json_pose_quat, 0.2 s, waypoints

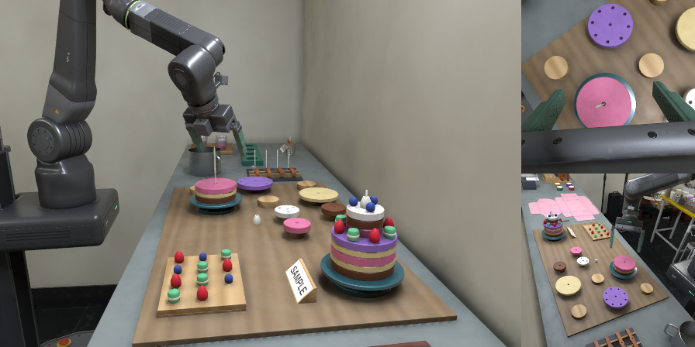R 480 -157 166, 29 44 -85, 83 -56 0, 110. Base. Camera 423 -1140 357, 15 96 -25, 99 -16 0
{"arm": {"position": [0.480, -0.157, 0.166], "rotation": [0.129, -0.848, -0.453, -0.241], "gripper": 0.110}, "base": [0.000, 0.000, 0.000]}

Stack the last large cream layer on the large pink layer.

{"arm": {"position": [0.525, -0.156, 0.179], "rotation": [0.131, -0.848, -0.454, -0.241]}}
